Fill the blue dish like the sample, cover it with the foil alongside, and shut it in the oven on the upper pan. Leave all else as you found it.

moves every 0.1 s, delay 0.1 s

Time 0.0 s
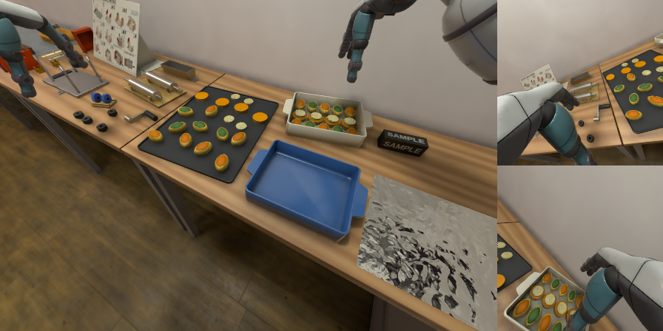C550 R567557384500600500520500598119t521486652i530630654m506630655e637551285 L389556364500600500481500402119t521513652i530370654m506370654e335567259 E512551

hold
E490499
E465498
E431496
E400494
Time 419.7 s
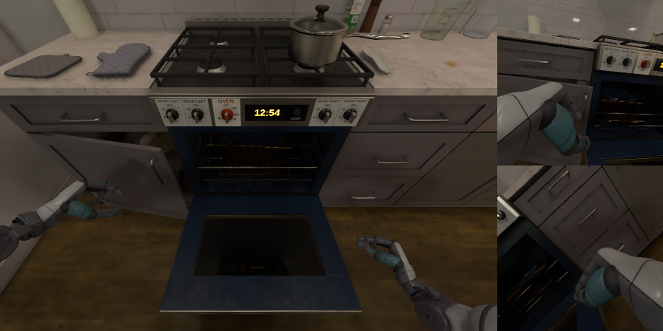C548 R615691317418526551553501585000t521551653i525568655m509554585e666584214 L397636331561573530520523405023t521472653i522412655m509446593e343584180 E500549

R536532474502496503500t500503499
R522543475502496503500m500501501e483535504
R509550479502496503500
R498553483502496503500i500498499
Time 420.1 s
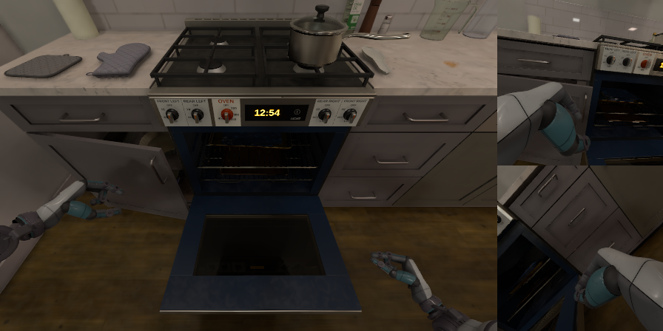C548 R625704308415522547548501588000t521551653i525568655m509554585e662592215 L397636331561573530520523405023t521472653i522412655m509446593e343584180 E500549

R492555485501496502500
R490555487501497502500
R488554487501497502500
R483549488501497502500
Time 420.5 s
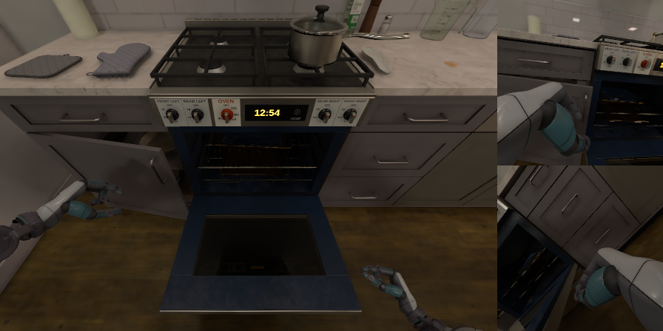C548 R623727301411517542543501590000t521552653i525568655m509555586e647615218 L397636331561573530520523405023t521472653i522412655m509446593e343584180 E500549

R477542490501498501500
R469527494501499500500
R464514497t501502499
R465505499
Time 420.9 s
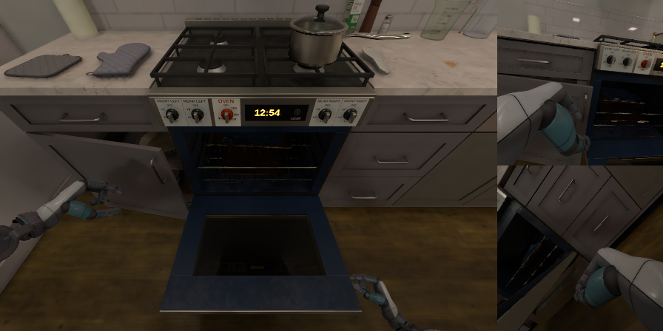C548 R612742297409515539540500592000t521552653i525568655m509555586e626634223 L397636331561573530520522405023t521472653i522412655m509446593e343584180 E500549

R466502499500500500500e506496495
R470500500
R474500501
R484501500
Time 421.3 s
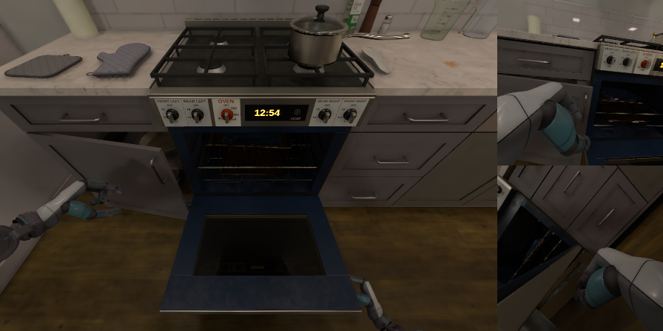C548 R599742297409515540540500592000t521551653i525568655m509555586e627633221 L397636331561573530520523405023t521472653i522412655m509446593e343584180 E500549

hold
hold
R500491500501501500500
R500482501502502500500
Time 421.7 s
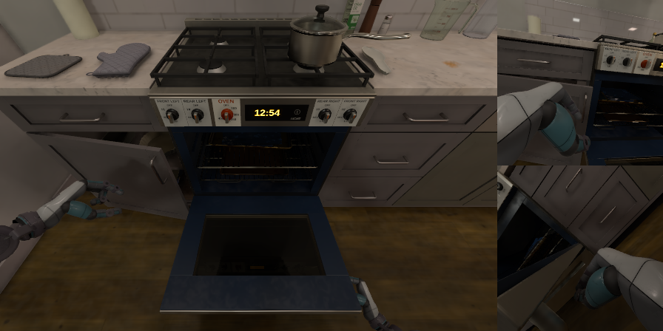C548 R596742297409515540540500592000t521551653i525568655m509555586e627633220 L397636331561573530520523405023t521472653i522412655m509446593e343584180 E500549

R501476501503502500500
R500474501503503500500
R500468503504504501500
R500463504505504501500
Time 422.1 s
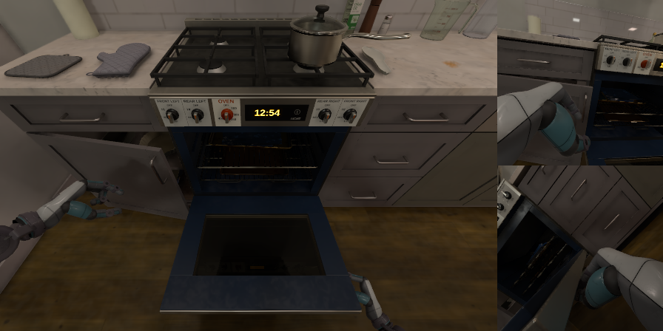C548 R596732297411514544544496590000t521551653i525568655m509555586e636627215 L397636331561573530520523405023t521472653i522412655m509446593e343584180 E500549

R501453510507505500500t500503499e526473490
R501447511508506498500t501514495i503484495e528470490
R501445514508507498500t501509497i502489497m500500496
R501446516508507497500t500501500i501496499
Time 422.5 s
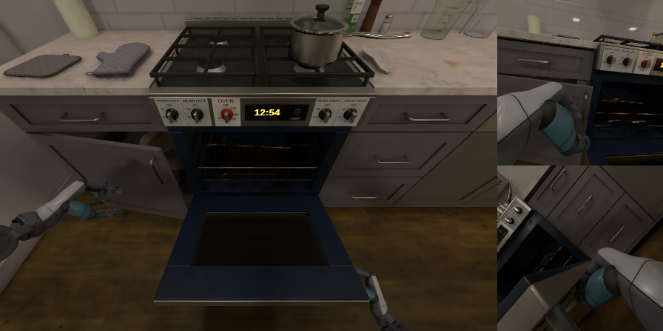C548 R595714301415510551550491586000t521554652i524570655m509555586e645616210 L397636330561573530520522405023t521472653i522412655m509446593e343584180 E500549

R501447518508507496500
R500447522508507496500t501500500m500500501
R500448526508507495500e515478499
R500450529508507494500m500500502e513480502
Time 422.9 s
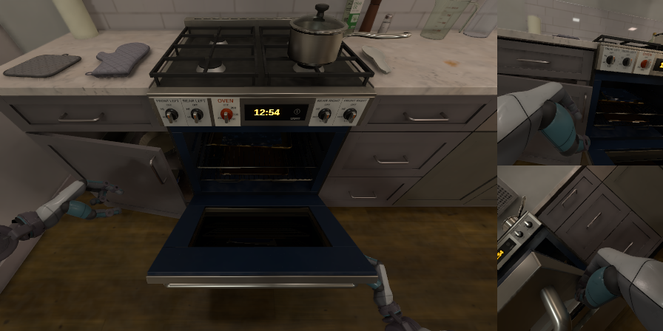C548 R595695310420508560558483580000t521552653i525568655m509555583e653607207 L397636330561573530520522405023t521472653i522412655m509446593e343584180 E500549

R499452532507507494500i501499500m500500502e510483503
R499454534506507495500e509486504
R498455537506506494500t500503498
R499458539505506494500i500502500
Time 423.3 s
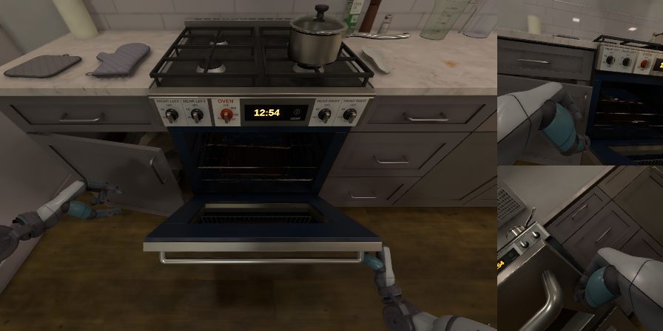C548 R595677322427508568564473572000t521549653i525565654m509555585e657600207 L397636331561573530520522405023t521472653i522412655m509446593e343583180 E500549

R498459543505506494500
R498462544504507494500t500505498i500505501
R498464546503507493500t500504499
R498467547503507493500i500506502e497505515
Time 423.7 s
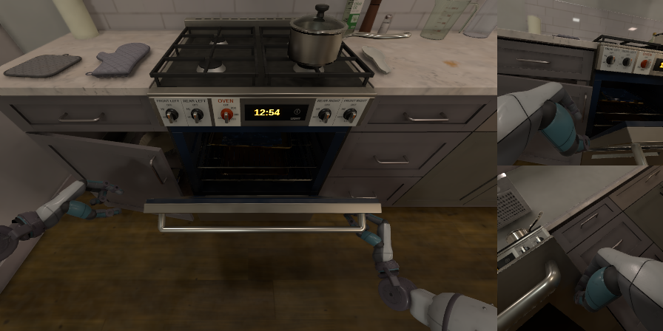C548 R595663338435511575568464564000t521548653i525563653m509555585e659598210 L397636331561573530520523405023t521472653i522412655m509446593e343584180 E500549

R498470549502506493500
R498473551502506493500i500506502
R498475551501507493500t500503499i500506502
R498478551500507493500
